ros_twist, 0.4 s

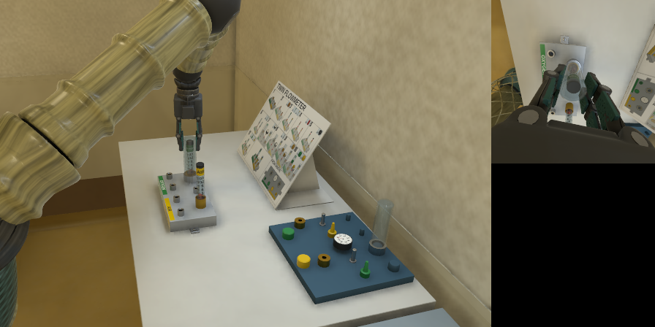R 798 88 167, 0 0 -100, 69 -73 0, 36. Base. Camera -102 -822 743, 71 54 -45, 62 -78 3

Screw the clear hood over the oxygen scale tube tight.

twist: {linear: {x: -0.001, y: -0.003, z: -0.003}, angular: {x: 0.01, y: -0.02, z: -2.04}}
gripper: {position: 0.030}
cmd_vel: {linear: {x: 0.000, y: 0.000}, angular: {z: 0.000}}
